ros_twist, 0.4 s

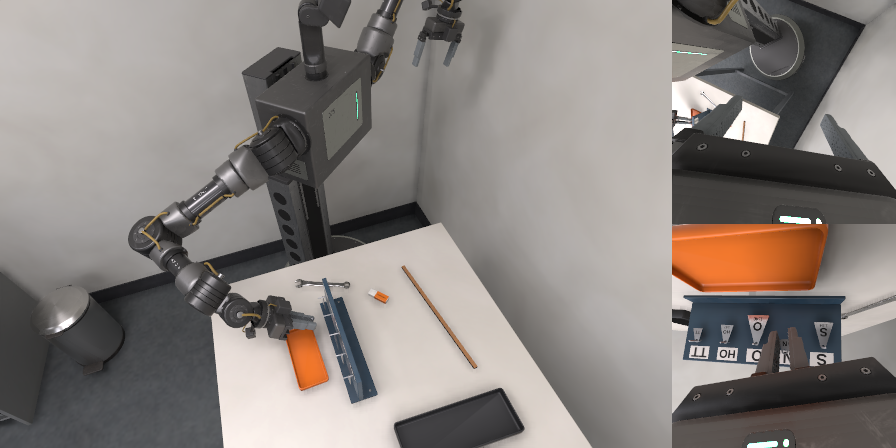R 311 -512 83, 61 52 -60, -76 61 -23, 13. L 292 269 439, -19 -19 -96, 53 80 -26, 110. Base. Camera 705 -869 1029, -40 54 -74, 85 52 -8

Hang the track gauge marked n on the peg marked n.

right_twist: {linear: {x: 0.031, y: 0.043, z: -0.017}, angular: {x: 0.02, y: 0.00, z: -0.01}}
right_gripper: {position: 0.009}
left_twist: {linear: {x: 0.000, y: 0.000, z: 0.000}, angular: {x: 0.00, y: 0.00, z: 0.00}}
left_gripper: {position: 0.110}
cmd_vel: {linear: {x: 0.000, y: 0.000}, angular: {z: 0.000}}
